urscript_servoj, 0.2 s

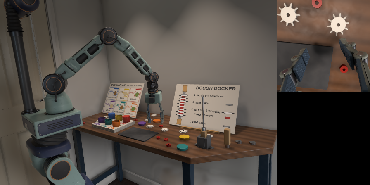R joints 28 47 10 93 -7 38 -45, 548 -185 82, 6 3 -100, 49 -87 0, 69. Torso joints 392. Base. Camera -298 -1020 472, 65 74 -17, 74 -66 -8
servoj([0.4934, 0.8266, 0.1759, 1.6248, -0.1297, 0.6578, -0.7838])
rq_move(127)
set_torso([0.392])
set_base([0.000, 0.000, 0.0000])

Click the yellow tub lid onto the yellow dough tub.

servoj([0.5509, 0.8945, 0.1591, 1.4978, -0.1336, 0.7278, -0.8278])
set_base([0.000, 0.000, -0.0001])
